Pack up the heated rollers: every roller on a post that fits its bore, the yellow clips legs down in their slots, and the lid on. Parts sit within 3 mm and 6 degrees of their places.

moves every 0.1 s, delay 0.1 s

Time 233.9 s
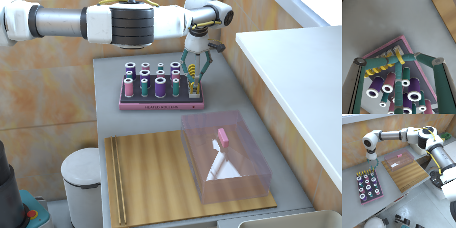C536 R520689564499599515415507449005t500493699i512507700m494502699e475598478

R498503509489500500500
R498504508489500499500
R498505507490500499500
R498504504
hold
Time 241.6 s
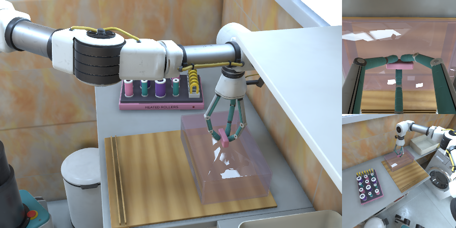C536 R539687487500600500467500406015t500491700i509505699m480511700e462600442

Rt500506499i496498500
Ri496497500
Ri499499499m502499499
Rt500507497i494496497m508495497
Rt500511496i489494495m513492496
Rt500509496i492495496m510494497
R498493500t500508497
R498484500
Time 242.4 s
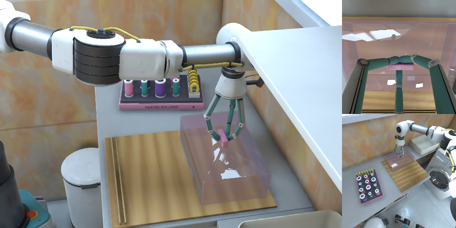C536 R539687487500600500467500406009t500496700i505504699m481512699e462600442

R498472500
R497459501t500509497i491494497m511493497
R495450505500498500500t500510496i490494496m512492496
R492441511500496500500i489493495m513492496e502487505
R487441523499491500500
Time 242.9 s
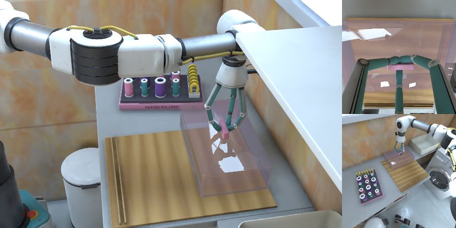C536 R538676487500600500467500406009t500496700i505504699m481512700e461599441

R481446536499485500500t500510496
R474459547499480500500
R471473554500478500500
R469484558500476500500
R469490559500476501500e510490521
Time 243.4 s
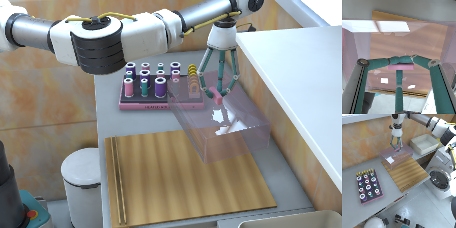C536 R531658501500600499487500401009t500496699i504504699m481512700e463593444

R468493560500475501500e511488524
R469494560500475501500
R469494560500475500500
R469494559500475500500
R468494559501475500500
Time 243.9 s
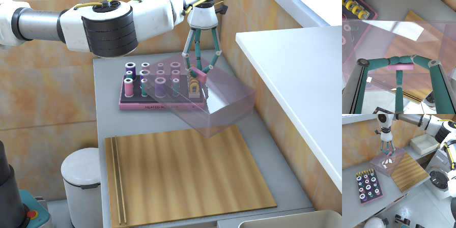C536 R520655526500600499522499403009t500497699i505504699m481512700e467589454

R468494559501475500500
R469494560501476500500
R468494560500476501500e510491541
R468494560500476501500e509490544
R469493559500475500500e507490544
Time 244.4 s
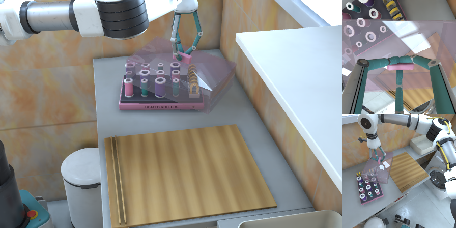C536 R507654550500600500555499416009t500497699i505504699m481512700e472585469

R469494558500476500500e506493546
R470494556500476500500e504494545
R473495552501478500500e502494541
R476497545501481500500
R481500534501486500500
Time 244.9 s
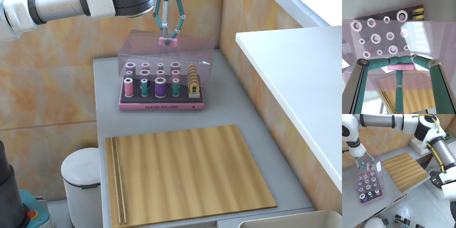C536 R496652574500600499580499439008t500496699i505504699m481512700e474581488

R486505524501490500500
R491507514500494500500
R495505506500497500500
hold
hold
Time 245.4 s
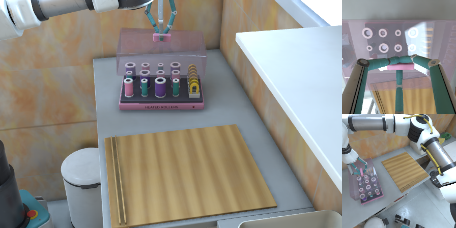C536 R491654584500600500588500452008t500496699i505504699m481512700e474581497

hold
R504501489500505500500
R510504477500510500500t500502498i497497497m509494497
R517508462500516500500t500487500i510505500m501498499
R522510451500520500500t500477500i518510501m495501500
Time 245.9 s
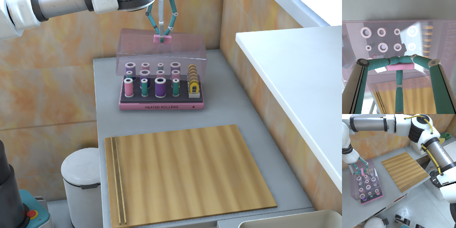C536 R492656582500600500585500448009t500496699i505503699m481512700e474582494

R525511444500523500500t500477500i519512501m494503500
R527513441500524500500t500487500
R527513440499524500500i504503500m498501500e494511454
R527514440499525500500e492509456
R527513441499525500500t500501500i499499500
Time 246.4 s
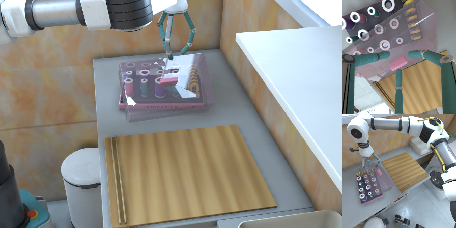C536 R503661560500600500566500424044t500471699i525515699m475514699e473587475

R527513441500525499500
R527513440500525499500
R527513440500525499500
R527513440499525500500
R528513440499524500500
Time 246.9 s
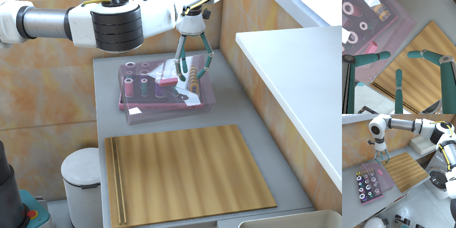C536 R515667535500600500535500406043t500472699i524514699m476514699e469591458

R528513441499524500500
R527513440500525500500
R527513440500525500500
R527513440500525499500
R527513441499524499500
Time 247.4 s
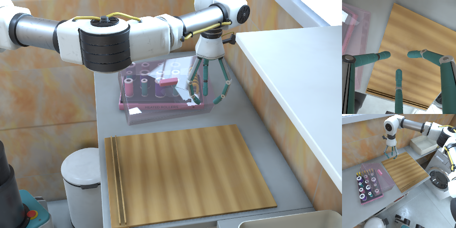C536 R527673511499600500500500400043t500472699i524514699m476514699e464596447

R525512444499523499500
R521510453499520500500
R516507464500515500500
R509504479500509499500e500500499
Re500499501
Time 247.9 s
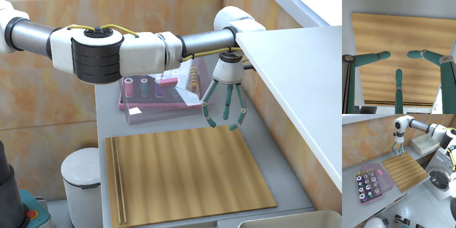C536 R537678489499600500470500405043t500472699i524514699m476514699e461599442

R499499496
R498498499
hold
hold
R497488506500501500500t500505500i496498500m504498500
R495479515500503500500t500510500i492495500
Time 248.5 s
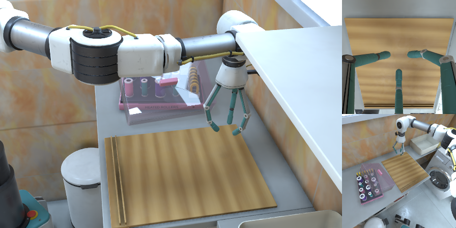C536 R539679487500600500466500406043t500472699i524514699m476514699e461599441

R493476533500506500500t500504500i496498500m504498500
R490479549500508500500t500504500i496498500m504498500
R488484561499510500500t500502500i498499500m504498500
R487488567499511500500t500499500i500500501m501500500e517488536
R487490569500512500500t500504499i495497499m505497499e517487538
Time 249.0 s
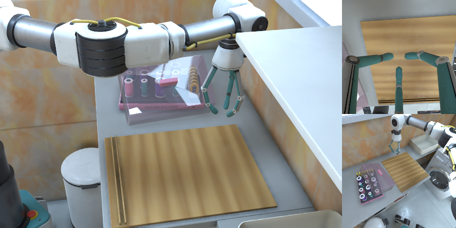C536 R536671500500600500459500409028t500480699i517510699m482511699e464596447

R486490569500512500500t500501500i499499500m502499500e517488541
R486491569501512500500t500504500i496497499m504497499e517490544
R486491569500511500500t500499501i501501501m499500501
R486492569501511500500
R486492569500512500500
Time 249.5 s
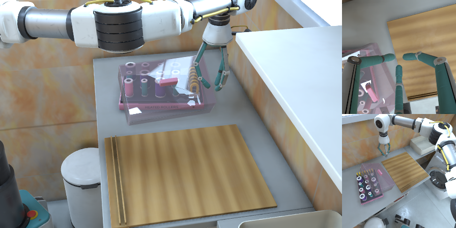C536 R532668529500600499444499417021t500483699i514508699m485508699e471591463

R487492569501512500500
R487492569500512500500
R487491569500512500500
R486491569500512500500
R486491569501512500500
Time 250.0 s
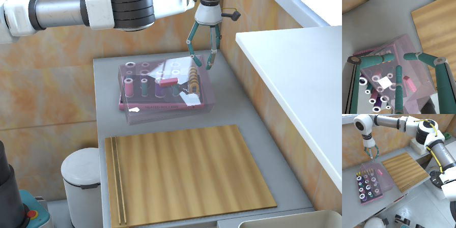C536 R527665557499600499431499428024t500482700i515509700m484509700e475588485

R486491569501511499500
R486492569501511499500e494498565
R486493568500511499500
R487497565500511499500
R488504559500510500500
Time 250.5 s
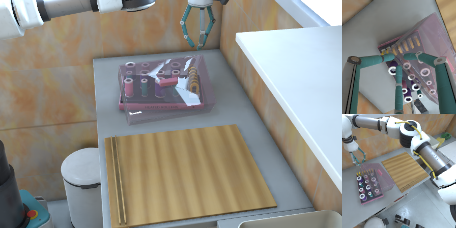C536 R522663586499600500420499440024t500482700i515509700m484509700e474587510

R490518542500508500500
R494529524
R497534509501502499500
R498531502
R498521500
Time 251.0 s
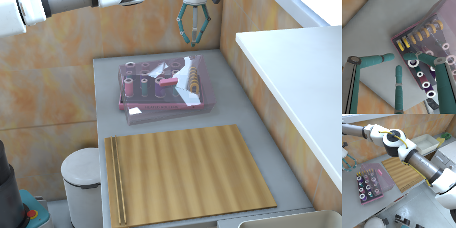C536 R519670602499600499414499448024t500482700i515509700m484509700e469593528

hold
hold
hold
hold
hold
R498485500t500498500i502501500m498501500
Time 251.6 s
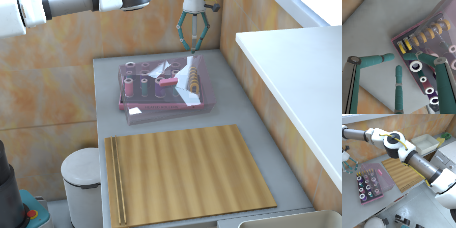C536 R519676602499600500414500448024t500482700i515509700m484509700e470595527

R497472498500501500500t500492500i507504500m494504500
R494459488503504501500t500491500i508505500m492505500
R491457475506509502500
R487469461509514503500
R484486451512517505500
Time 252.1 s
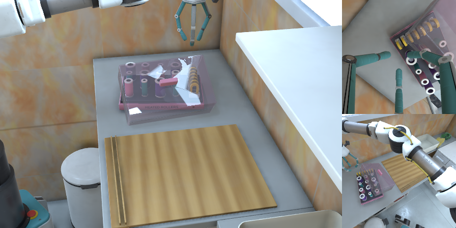C536 R518664598499600504412501453042t500473700i523514700m476514700e471590521

R482499447513519506500
R481505445513520508500
R480507446513520509500e497513414
R480508446513520509500
R480508446513519510500
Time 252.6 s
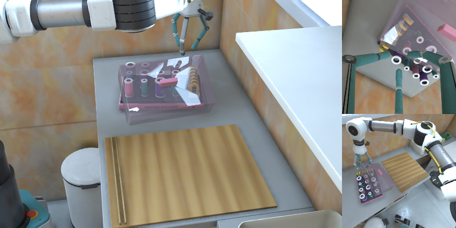C536 R511664578494597523402499479043t500472700i524514700m476514700e475591485

R480508446512519511500
R480509446512519512500
R480509446512519512500
R481510447512518513500
R482511449511517512500
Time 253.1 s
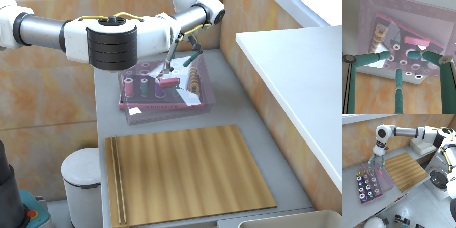C536 R503668557488590542401485505043t500472700i524514700m476514700e467598452

R486515460509513510500
R489518472506509507500
R493515485
R496508494501502503500
hold
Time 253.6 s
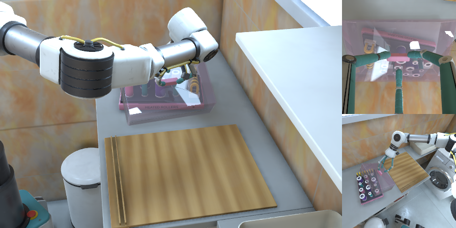C536 R499674544486583553405473518043t500472700i524514700m476514700e456602434

hold
hold
R499504504500499499500
R499509508
R498512510500498499500
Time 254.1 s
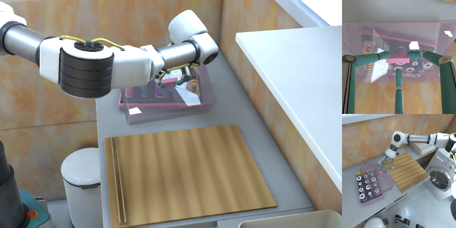C536 R499675544485583553406472517043t500472700i524514700m476514700e456603434

R497513510
R496512510
R496511508
R497507506
hold
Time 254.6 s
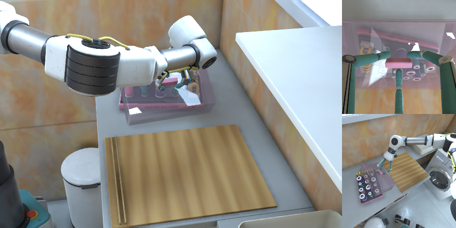C536 R498681548484583553405472516043t500472700i524514700m476514700e459603437

hold
hold
R498499500
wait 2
Rt500503500i497498500m503498500
Rt500506500i495497500m505497500
Ri495497500
Rt500506500i495497500m505497500
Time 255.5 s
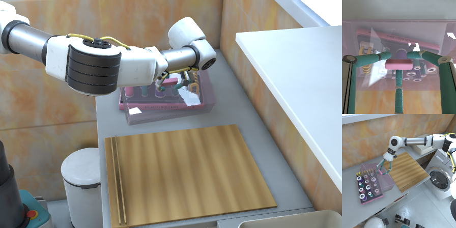C536 R498681549485583553405472516037t500475700i521513700m478513700e459603438

Rt500506500i495497500m505497500
Rt500506500i495497500m501499500
Rt500506500i495497500
Rt500506500i495497500m500500499
Rt500506500i495497500
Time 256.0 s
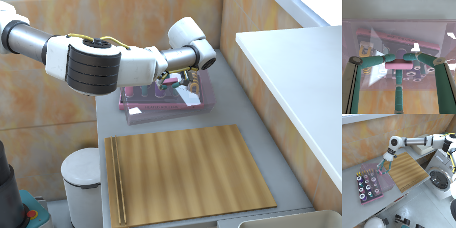C536 R498681549485583553405472516023t500485700i514508700m481511700e459603438

Rt500506500i495497500
Rt500506500i495497500
Rt500506500i495497500
Rt500506500i495497500
Rt500503498i496498498m504498499
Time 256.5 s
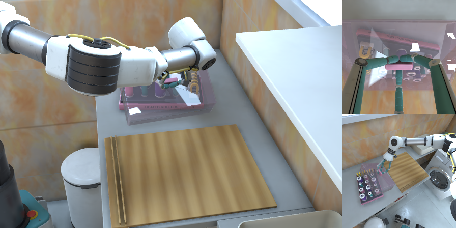C536 R498682548485583553405472516013t500493700i507504700m480512700e459603438

Rt500507497i492495496m510494497
Rt500510495i488493493m514492495
R498497500t500507497i492495496m510494497
R498492502497500499500
R497485504493500498500t500506498
R496476508489500497500
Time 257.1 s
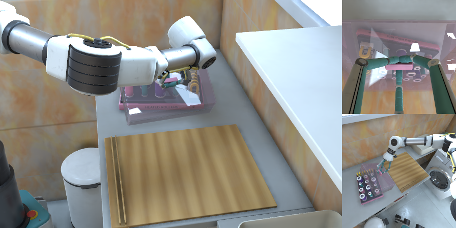C536 R498681549485584552405473517009t500495699i505502699m481511699e459603438

R496469511485500495500
R496464512483500495500t500507497i491495496m510494497
R496462514481500494500t500508497i490495496m512493496
R495462515481500494500t500509496i489494495m513492495
R494462516480500494500e518473543
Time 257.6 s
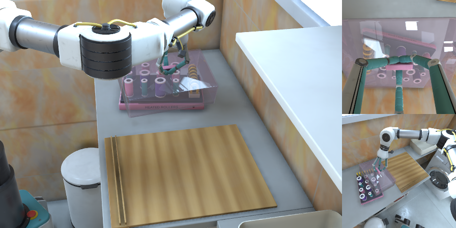C536 R497670552490594532404483521009t500495699i505502699m481511700e464599447

R494462517481501494500
R494464519481501494500m513492496
R492469524483503495500
R491476530486506496500
R489485536491509498500
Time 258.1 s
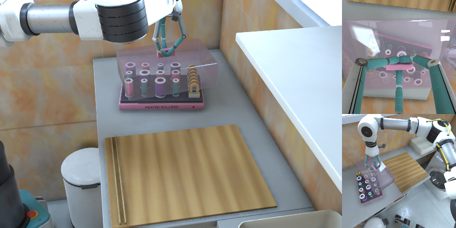C536 R496657558498600507403496526009t500495699i505502699m481511700e471588466

R489492540495512499500
R489497541498514499500
R490499541499514499500
R491499535500512500500
R492498528501509500500
